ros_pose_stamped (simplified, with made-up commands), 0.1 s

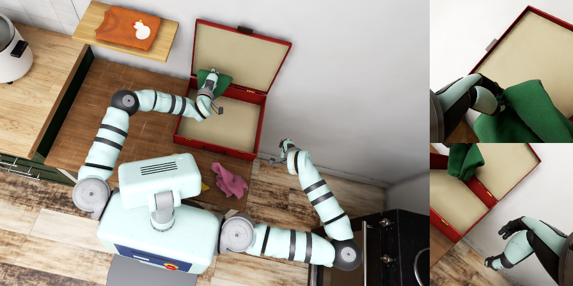R 426 -355 1043, 0 0 -100, 100 0 0, 52, tips 13 7 105, 18 72 105, 3 72 105. L 693 -22 1046, 77 0 -64, -64 0 -77, 1, tips 13 -35 103, 19 -49 106, 4 -49 106. Base. Camera -37 -70 2036, 40 -2 -92, 23 -97 12
right_pose: {position: {x: 0.4258, y: -0.3545, z: 1.0431}, orientation: {x: -0.707, y: -0.707, z: 0.002, w: 0.001}}
right_gripper: {position: 0.0524}
right_thumb: {thumb_x: 0.0125, thumb_y: 0.0069, thumb_z: 0.1046}
right_index: {index_x: 0.0180, index_y: 0.0721, index_z: 0.1053}
right_middle: {middle_x: 0.0030, middle_y: 0.0718, middle_z: 0.1054}
left_pose: {position: {x: 0.6933, y: -0.0218, z: 1.0458}, orientation: {x: -0.640, y: 0.640, z: -0.300, w: 0.301}}
left_gripper: {position: 0.0009}
left_thumb: {thumb_x: 0.0130, thumb_y: -0.0353, thumb_z: 0.1027}
left_index: {index_x: 0.0190, index_y: -0.0489, index_z: 0.1059}
left_middle: {middle_x: 0.0036, middle_y: -0.0489, middle_z: 0.1058}
base: {forward: 0.0000, left: 0.0000, turn_left: 0.000}

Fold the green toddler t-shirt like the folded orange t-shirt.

right_pose: {position: {x: 0.4257, y: -0.3547, z: 1.0430}, orientation: {x: -0.707, y: -0.707, z: 0.002, w: 0.001}}
right_gripper: {position: 0.0528}
right_thumb: {thumb_x: 0.0126, thumb_y: 0.0075, thumb_z: 0.1045}
right_index: {index_x: 0.0180, index_y: 0.0723, index_z: 0.1053}
right_middle: {middle_x: 0.0030, middle_y: 0.0720, middle_z: 0.1055}
left_pose: {position: {x: 0.7024, y: -0.0213, z: 1.0424}, orientation: {x: -0.625, y: 0.625, z: -0.331, w: 0.331}}
left_gripper: {position: 0.0000}
left_thumb: {thumb_x: 0.0168, thumb_y: -0.0599, thumb_z: 0.0890}
left_index: {index_x: 0.0159, index_y: -0.0287, index_z: 0.0964}
left_middle: {middle_x: 0.0042, middle_y: -0.0380, middle_z: 0.0999}
base: {forward: 0.0000, left: -0.0001, turn_left: 0.000}
